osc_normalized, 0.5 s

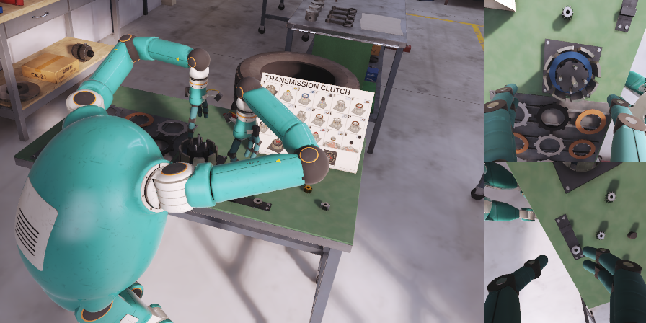R 380 -153 171, 1 0 -100, 99 13 1, 52, tips 0 -35 145, 12 34 146, -12 35 147. L 410 112 157, -2 -1 -100, -82 -57 2, 126, tips 0 74 146, 12 -79 145, -12 -80 145. Base. Camera -438 -933 945, 59 57 -57, 73 -68 8

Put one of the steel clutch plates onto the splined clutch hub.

[0.000, 0.000, 0.000, 0.000, 0.000, 0.000, 0.18, 0.000, 0.000, 0.000, 0.000, 0.000, 0.000, 0.000, 0.000, 0.000, 0.178, 0.637, -0.169, 0.004, -0.005, 0.794, -1.00, 0.000, 0.000, 0.000, 0.000, 0.000, 0.000, 0.000, 0.007, 0.001, 0.000, 0.000, 0.000]
